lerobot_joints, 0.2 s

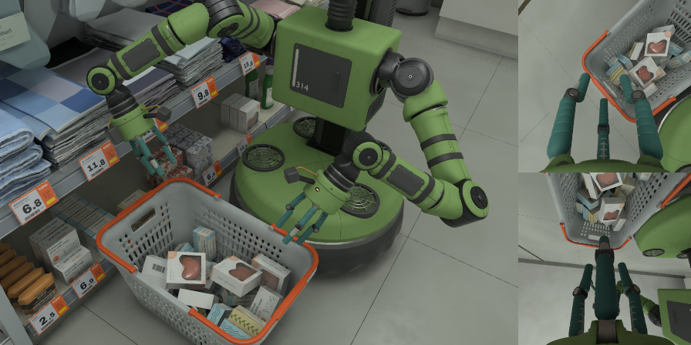R joints 124 -13 140 89 -111 -85 -8, 501 -202 461, -4 55 -83, -72 -59 -36, 51. L joints 39 46 -33 132 -129 87 39, 486 142 437, 55 -32 -77, -37 -92 12, 51. Torso joints 177. Camera 1073 402 1149, -65 -38 -65, -54 84 5
{"right_j1.pos": 124.5, "right_j2.pos": -13.5, "right_j3.pos": 139.8, "right_j4.pos": 88.7, "right_j5.pos": -111.5, "right_j6.pos": -85.4, "right_j7.pos": -8.4, "right_grip.pos": 50, "left_j1.pos": 38.5, "left_j2.pos": 46.1, "left_j3.pos": -33.4, "left_j4.pos": 131.6, "left_j5.pos": -128.5, "left_j6.pos": 86.6, "left_j7.pos": 38.7, "left_grip.pos": 50, "t1.pos": 176.5}

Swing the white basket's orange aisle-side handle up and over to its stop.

{"right_j1.pos": 119.1, "right_j2.pos": -14.2, "right_j3.pos": 139.7, "right_j4.pos": 82.2, "right_j5.pos": -114.7, "right_j6.pos": -80.8, "right_j7.pos": -11.5, "right_grip.pos": 50, "left_j1.pos": 33.8, "left_j2.pos": 44.9, "left_j3.pos": -36.8, "left_j4.pos": 127.2, "left_j5.pos": -134.8, "left_j6.pos": 87.4, "left_j7.pos": 44.0, "left_grip.pos": 50, "t1.pos": 176.7}
